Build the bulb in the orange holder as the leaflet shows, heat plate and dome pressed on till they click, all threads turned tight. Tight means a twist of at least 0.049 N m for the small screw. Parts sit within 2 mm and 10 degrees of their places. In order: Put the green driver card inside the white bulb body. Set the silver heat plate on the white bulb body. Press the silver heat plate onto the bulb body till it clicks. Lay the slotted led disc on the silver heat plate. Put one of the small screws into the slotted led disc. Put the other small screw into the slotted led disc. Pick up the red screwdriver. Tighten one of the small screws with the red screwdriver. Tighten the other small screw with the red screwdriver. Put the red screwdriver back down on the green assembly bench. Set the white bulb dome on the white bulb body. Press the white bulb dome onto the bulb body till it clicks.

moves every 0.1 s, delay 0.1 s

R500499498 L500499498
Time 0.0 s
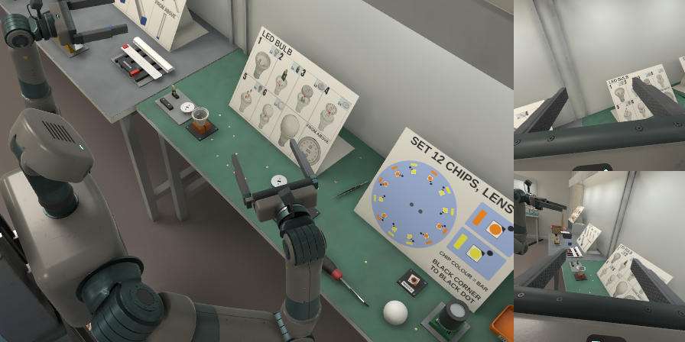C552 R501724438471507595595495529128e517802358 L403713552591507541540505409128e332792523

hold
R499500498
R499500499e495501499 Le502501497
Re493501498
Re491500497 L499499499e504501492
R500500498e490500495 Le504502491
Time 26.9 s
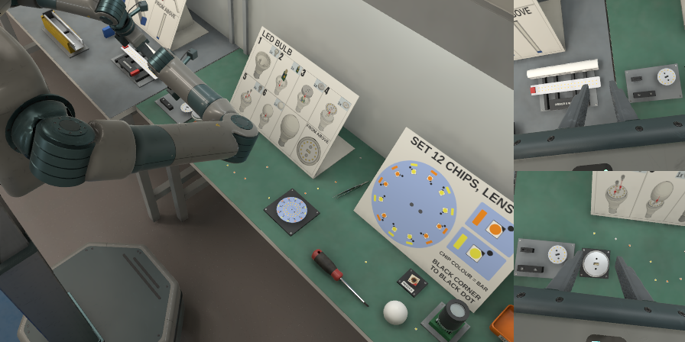C552 R455795539532592523563498422064e483735455 L409787591524592531566508426045e308718590

R536483444489484499500 L547510453498504498500e551524494
R542493436488482499500 L548513453498504498500e552524491
R544498433487481499500 L547515456498504498500e550524488
R544499433487481499500 L544522458498504497500e545526485
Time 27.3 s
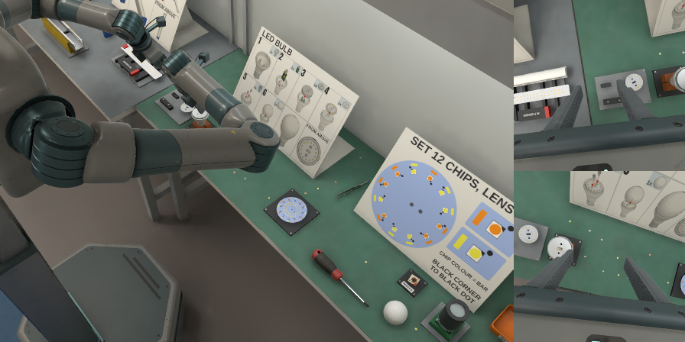C552 R468789521529594518576488436100e496727442 L425791576528592528563505422068e325727588

R544500433487482499500 L539527462498504497500
R544499432487482499500 L529529471
R544499432487482499500e520472439 L519525481499502498500
R543500432486482499500 L510515490
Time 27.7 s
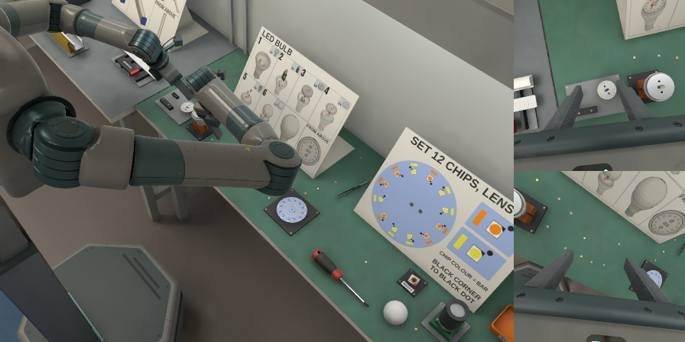C552 R484789498528596510588479458100e506719420 L438800564531592524560501420068e339736583

R544499433487482500500 L503507495
R544499433487482501500
R544499433487482501500
R543500433488481502500e499476442
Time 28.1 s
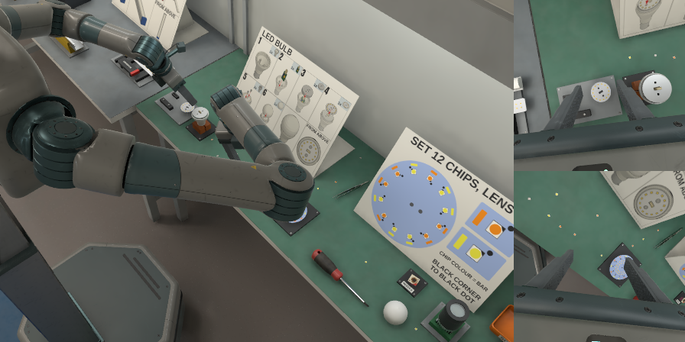C552 R500789475527596501595474482100e511710398 L440803562532592524559500419068e341739581

R543500433488481502500e496476444
R544499434488481503500e494476447
R543499434488482503500
R544498434488482503500
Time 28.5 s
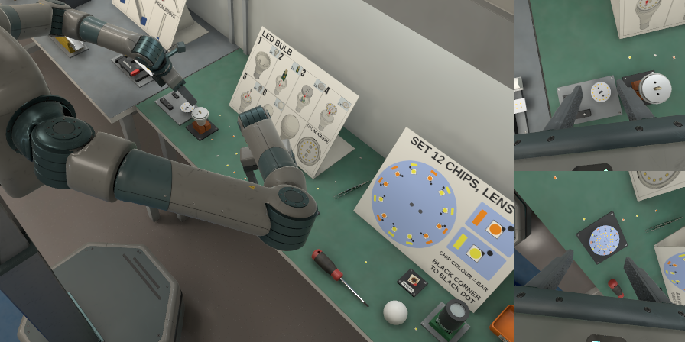C552 R515789452525597493597476508100e510701377 L440803562532592524559500419068e341738581

R543499433488482504500
R544499433488481504500
R543500434488481504500
R541504437488481503500
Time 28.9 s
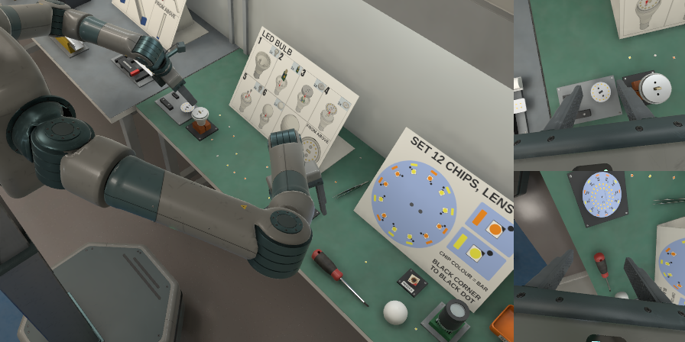C552 R531789429522596485593483532100e506696361 L440803562532592524559500419068e341739581

R538511441488481503500e492494482
R532523449489482504500
R527531457490483504500
R519533470491487503500
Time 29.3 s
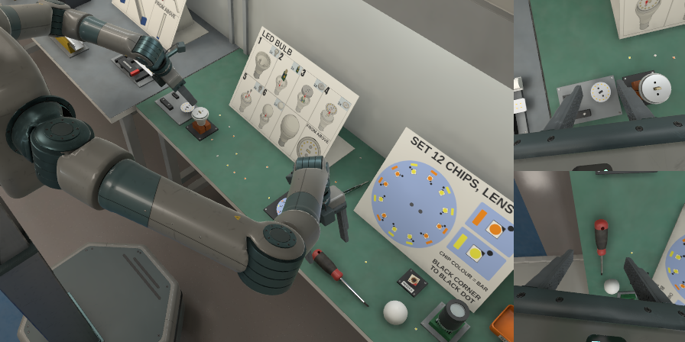C552 R545795409522595477584494554100e502694353 L440803562532592524559500419068e341738581

R512527481494490502500
R506516491
R501506495498498500500
hold
